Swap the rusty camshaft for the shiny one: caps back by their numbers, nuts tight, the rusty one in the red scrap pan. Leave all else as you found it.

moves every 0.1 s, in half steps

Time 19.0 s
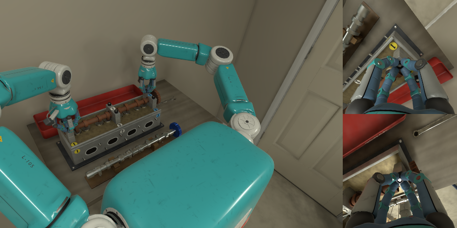C540 R489643457500600500584500446010t500488623i511500623m500511623r488500623e562595452 L428643385500600500424500435010t500512624i512500622m500489623r488500624e420570315

R503496500500510500500t500497500i503500500m500503500r498500500 L502496499500508500500t500503499i502500499m500497499r497500499
R502496499500526500500t500497499i504500499m500503499r497500499 L502496499500524500500t500503499i503500499m500496499r497500499
R502496499500546500500t500497499m500503500 L502496499500546500500t500504500i505500500m500496500r496500500
R500498497500574500500m500502500e500486494 L502498499500574500500t500503500i505500501
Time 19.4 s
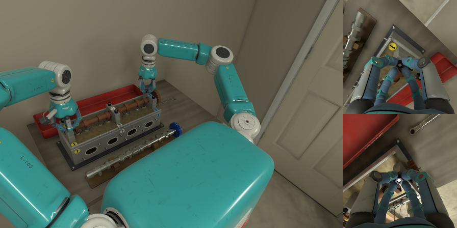C540 R490643457500600500572500431016t500485623i515500623m500514622r485500623e562594452 L428643385500600500413500451017t500516623i515500622m500485622r485500623e419572315

R500498497500598500500t500499500i502500500r499500500 L502498499500598500500i502500501
R500496497500610500500i502500501m500502501 L500498497500608500500i500500501
R502496499500612500500t500499501r499500501e500486494 L502498499500612500500
R502496499500612500500 L502498499498612501500
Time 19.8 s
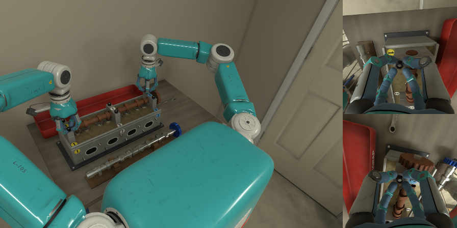C540 R490643457500600500504500400019t500484623i517500623m500516623r484500623e562591451 L428643385501600500403501525020t500517623i517500623m500484623r483500623e415577315

R502496499500612500500 L502496499500612503500e489518499
R502498499500612500500 L502496499500612500500
R500498497500612500500e498482491 L502498499500612500500
R500496497500614500500 L500498497500612500500
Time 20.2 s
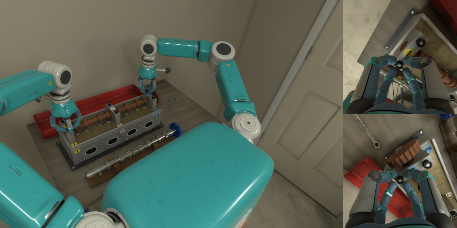C540 R490643457500600500429500430021t500483623i517500623m500517623r483500623e562588450 L428643386500600500453500588020t500517623i517500623m500484623r483500623e412581315

R502496499500614500500 L500498497500612500500
R502498499500612500500e499484493 L502498499500612500500e491516502
R502498499500612500500 L503498500500612500500
R500496497500612500500 L502496499500612500500
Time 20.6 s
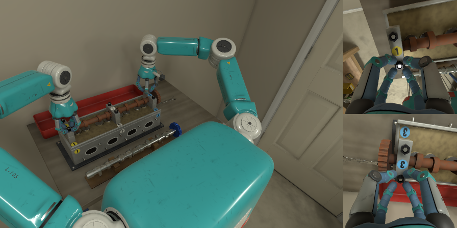C540 R489643457500600500400500506021t500483623i517500623m500517623r483500623e562584448 L428643385500600500534500594020t500517623i517500623m500484623r483500623e410585315

R502498499500612500500e497484490 L500498497500612500500
R502496499500614500500 L502498499500612500500
R502496499500614500500 L502496499500612500500e494514502
R502496499500612500500 L502496499501612502500
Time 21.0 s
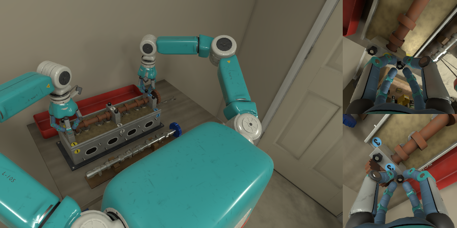C540 R490643457500600500438500578021t500483623i517500623m500517623r483500623e561581446 L428643385501600500592499538020t500517623i517500623m500484623r483500623e408590315

R502498499500612500500e497480487 L502498499500612503500
R500498497500612500500 L502498499498612501500
R500496497500612500500 L502496499500610500500
R502496499500612500500e494478484 L502498499500612500500
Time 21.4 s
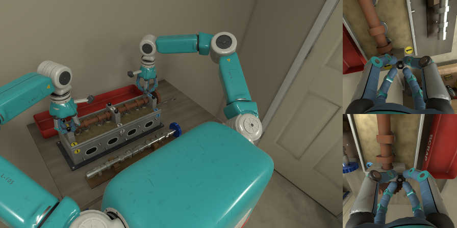C540 R489643457500600500516500599021t500483623i517500623m500517623r483500623e560577443 L428643385500600500591500458020t500517623i517500623m500484623r483500623e407593316

R502496499500612500500 L502498499498612501500
R502496499500612500500 L502498499498612501500e498510504
R502498499500606500500 L502498499500604500500
R502498499502566499500 L502498499500566500500
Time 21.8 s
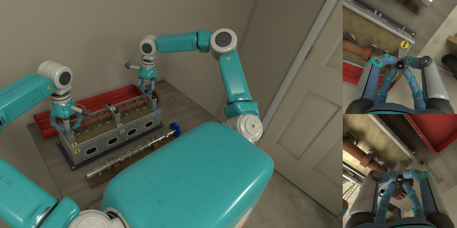C540 R490643457500600499583500556021t500483623i517500623m500517623r483500623e558573440 L428643386500600500532500405020t500517623i517500623m500484623r483500623e406596316

R500496497503524500500 L500496497500524500500
R502496499501504502500 L502496499
hold
Rt500505500i495500500m500496500r504500500 Lt500496500i496500500m500503500r504500500
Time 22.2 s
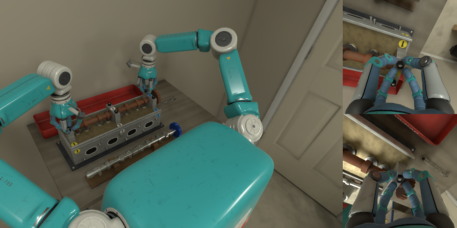C540 R490643457500600500589500546021t500483623i517500623m500517623r483500623e558572440 L428643385500600500522500402020t500517623i517500623m500484623r483500623e406597316

R502498499500498500500t500506500m500495500r505500500 L502498499500498500500t500495500i495500500m500504500r505500500
R502500499500496500500t500506500i494500500m500495500r505500500 L502498499500496500500i495500500r505500500
R502500499500494500500t500506500i494500500m500494500r506500500 L502498499500494500500t500495500i495500500m500504500r506500500
R502498499500490500500t500501500i498500500m500494500r506500500 L502498499500492500500t500501500i495500500m500504500r504500500
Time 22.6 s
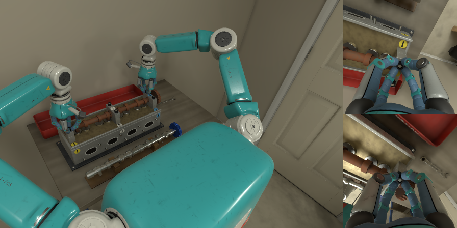C540 R489644457500600500587500549011t500488624i513500624m500513624r487500624e558573440 L428643385500600500524500403013t500513623i513500624m500487623r487500624e406597316

R503498500500476500500t500504498i495500497m500495498r505500498 L502498499500476500500t500501500i499500500m500504500r501500499
R503498500500456500500t500507495i489500493m500490493r510500493e501504504 L502498499500454500500t500496498i495500497m500504498r506500497
R502498499500426500500t500512493i484500490m500486490r515500490 L502498499500426500500t500491496i489500493m500509494r512500493
R502498499500400500500 L502498499500402500500t500488494i484500491m500514491r517500491
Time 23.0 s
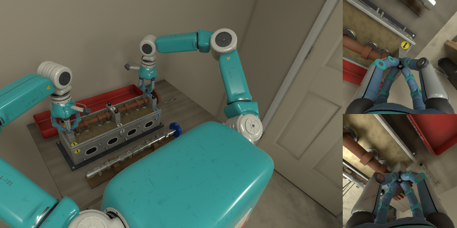C540 R489644457500600500566500575009t500489623i511500623m500511623r489500623e559574441 L428643385500600500555500416011t500513623i511500623m500488623r488500624e406596316

R502496499500390500500t500508496i490500495m500491495r510500495e506520513 L502496499500390500500t500492496i490500494m500510494r512500493e505482496
R502496499500388500500 L502496499500388500500i490500495m500509495r512500494
R502496499500388500500 L502496499501388502500i491500495
R503496500500388500500e505516512 L502496499501386502500
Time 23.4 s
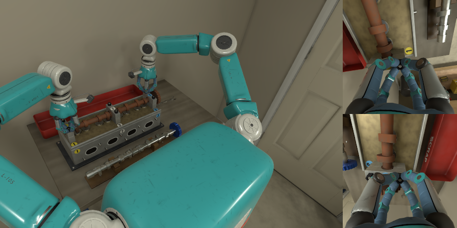C540 R489644457500600499490500599009t500489623i512500623m500511623r489500623e560579444 L428643385500600499599500483010t500512623i510500623m500488622r489500623e408592316

R503496500500388500500 L502496499503388500500
R503496497500386500500i488500494m500490495r511500494 L502496499502388499500e507478496
R504496499500388500500t500509495m500489494 L502496499500388500500
R503496500500388500500i487500493m500488494r512500493e502516509 L502496499500386500500
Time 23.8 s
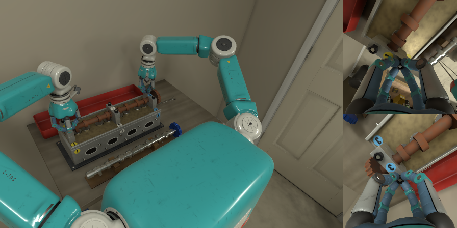C540 R489644457500600499420500559009t500489623i512500623m500511623r489500623e561583447 L428643385500600499579500562010t500512623i510500623m500488622r488500623e409588315

R503496500500388500500t500510494i485500491m500486492r514500492 L503496500501386502500
R503496500501388502500e504514507 L503496500501388502500
R503496500501388502500 L503496500502388499500
R503496500502386499500i485500492m500485492 L503494500502388499500t500492496i490499495m500511495r513499493e511476498
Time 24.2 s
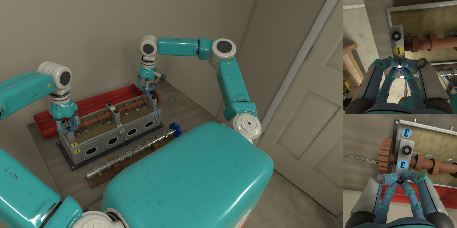C540 R489644457500600500402500480008t500490623i512500623m500511623r489500623e562586449 L428643385500600500506500600010t500512623i511500623m500488623r489500623e411585315

R503496500502386499500 L503496500500388500500t500491496i488499494m500512494r514499492
R503496500500388500500e500512506 L503496500501386502500t500490495i487499493m500514493r516499491
R503496500500388500500 L503496500501388502500i486499492m500514492r516499491
R503496500500388500500 L503496500500388500500i485499492r516499491
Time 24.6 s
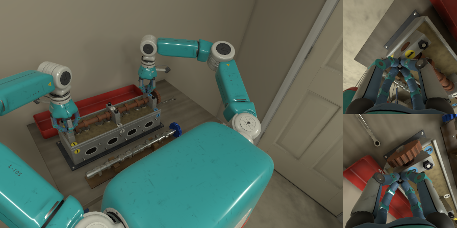C540 R489644457500600500449500414008t500490623i511500623m500512623r489500623e562589450 L428643385500600500430500572010t500512623i511500623m500488623r489500623e413580315

R504496499500388500500e501510504 L501494502502388499500i486499492r516499491e517476501
R504496499500388500500 L502494499502388499500t500490494i486499492r515499491
R504496499500386500500 L502496499500388500500i486498492r515498491
R503496500500386500500e501510504 L503496500500386500500i485498491r515498491
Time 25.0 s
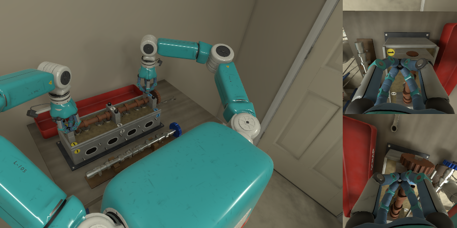C540 R489644457500600500530500405008t500489623i511500623m500511623r488500623e562593451 L428643385500600500400500497010t500512623i511500623m500488622r490500623e417575315

R503496500502388499500 L502494499500386500500i486498492r515498491
R504496499502396499500 L502494499500396500500i485498492m500513493r515498492
R504496499500434500500 L503496500500434500500i485498492r515498492
R503496500500476500500 Li485498492r515498492
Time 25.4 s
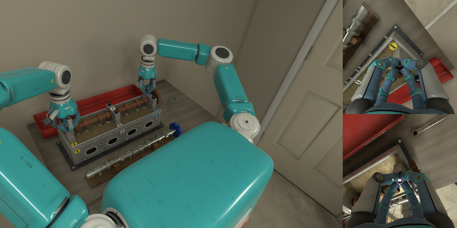C540 R489643457500600500584500446008t500489623i511500623m500511623r488500623e562595452 L428643385500600500426500433010t500512623i511500623m500489622r490500623e420571315

R503496500500496500500 L502494499t500489494i485498491r515498491
L502494499500500500500i485498491r515498491
Li485498491m501513493r515498491
R502496499500500500500 Li485498492m501513493r515498491
Li485498492m501513493r515498491
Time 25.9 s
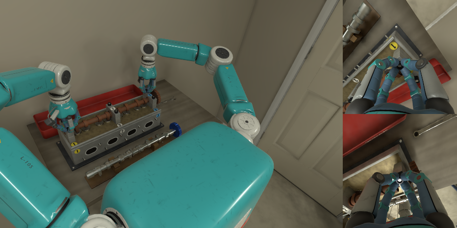C540 R489643457500600500585500448008t500489623i511500623m500511623r488500623e562595452 L428643385500600500427500432010t500512623i511500623m500489622r490500623e420571315

Li485498492m501513493r515498491
Li485497491m501513493r515498491
Li485497491m501513493r515497491
Li485497491m501513493r515497491
Li485497492m501513493r515497492
Li485497492m501513493r515497492
Rt500510495i487499493m500487492r514499492 Lt500490495i486497492m501513493r514498492
Rt500505498i494500497m500493497r507500497 Lt500495497i493499496m501506497r507499496
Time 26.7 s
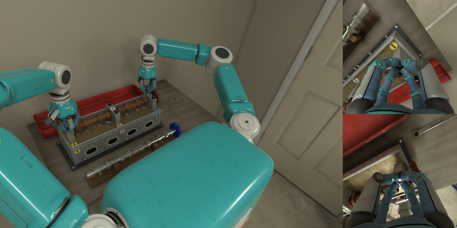C540 R489644457500600500585500448009t500489623i511500623m500511623r488500623e562595452 L428643385500600500427500432010t500512623i511500623m500488623r489500623e420571315

R503496500500504500500t500499500i501500500m500501500r499500500 L503496500500504500500t500501500i500500499m500499500r500500499
R503496500500506500500t500498500i502500500m500502500r498500500 L502496499500506500500t500502500i502500500m500498500r498500500
R503496500500508500500t500497500i503500500m500503500r497500500 L502496499500506500500t500502500i503500500m500497500r497500500
R503496500501518502500t500497500i504500500m500503500r497500500 L502496499501516502500t500503500i503500500m500496500r497500500
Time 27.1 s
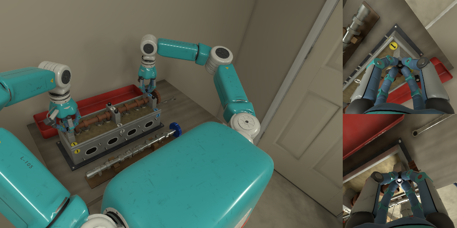C540 R490643457500600500582500443014t500486623i513500623m500513623r485500623e562595452 L428643385500600500424500435015t500514623i514500623m500486623r487500623e420571315

R503498497501534502500t500497500m500503500 L502498499501534502500m500497500r497500500
R503498497500562500500 L502498499500562500500i503500500r496500500
R502496499500590500500m500502500e499488496 L502498499498592501500
R499496498500608500500i501500500r499500500 L502498499498608501500m500499500
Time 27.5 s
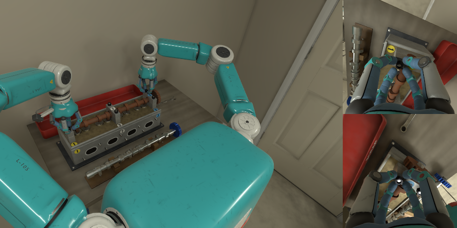C540 R490643458500600500542500409019t500484623i516500623m500516623r484500623e562594452 L428643386500600500401500484020t500517623i517500623m500484623r483500623e417574315

R500496497500612500500t500499500 L502496499500612500500
R502498499500612500500m500501500e498486494 L500496497500612500500t500501500
R502498499500612500500 L500498497498612501500
R502496499500612500500 L502498499498612501500
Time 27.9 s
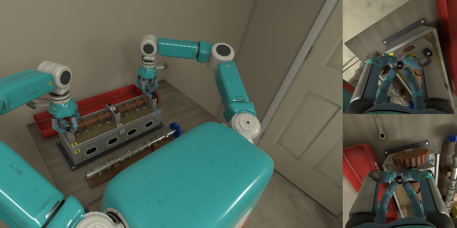C540 R490643457500600500461500408021t500483623i517500623m500517623r483500623e562591451 L428643385500600500421500562021t500517623i517500623m500483623r483500623e414580315

R502496499500612500500e499484493 L503498500500612500500e490516501
R502496499500614500500 L502498499500612500500
R500496497500614500500 L502496496500612500500
R502498499500612500500e499484493 L502496499500612500500
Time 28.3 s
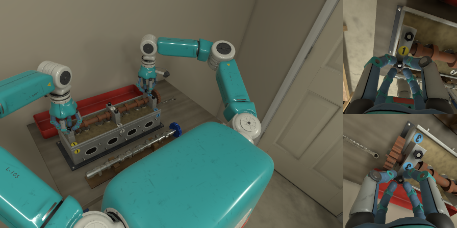C540 R490643457500600500406500467021t500483623i517500623m500517623r483500623e562588450 L428643385500600500493500600021t500517623i517500623m500483623r483500623e411584315

R502498499500612500500 L502498499500614500500
R500496497501612502500 L502498499500614500500
R500498497500612500500e498484491 L502498499500612500500
R502498499500612500500 L500498500498612501500
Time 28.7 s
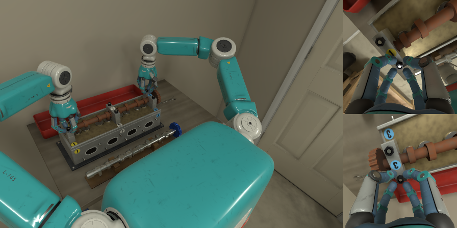C540 R490643457500600500412500548021t500483623i517500623m500517623r483500623e562584448 L428643385500600500569500572021t500517623i517500623m500483623r483500623e409588315

R502496499500614500500 L502498499500612500500e496512501
R502496499500614500500 L502496499500612500500
R502496499500612500500e497480487 L502496499500612500500
R500496497500612500500 L502498499500612500500
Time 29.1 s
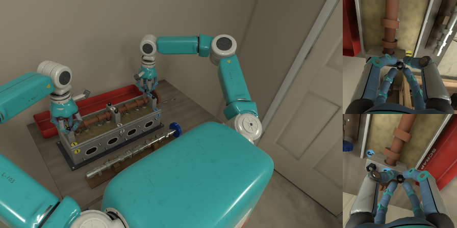C540 R490643457500600500477500597021t500483623i517500623m500517623r483500623e561581446 L428643385500600500600500497021t500517623i517500623m500483623r483500623e408591316

R500496497501612502500 L500498497500614500500
R502498499500612500500e497480487 L502498499500614500500
R502498499500612500500 L502498499498612501500
R502496499500612500500 L502496499501612502500
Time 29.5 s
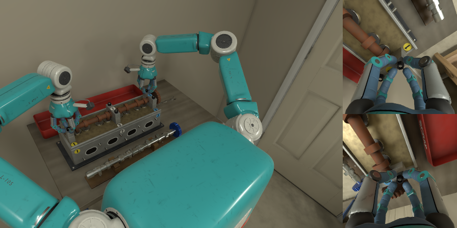C540 R490643457500600500556500583021t500483623i517500623m500517623r483500623e560577443 L428643385500600500565500424021t500517623i517500623m500483623r483500623e406595316

R502498499500612500500e494480484 L502496499500612500500e496510501
R502496499500584500500 L502496499500584500500
R502496499500540500500 L502498499500538500500
hold
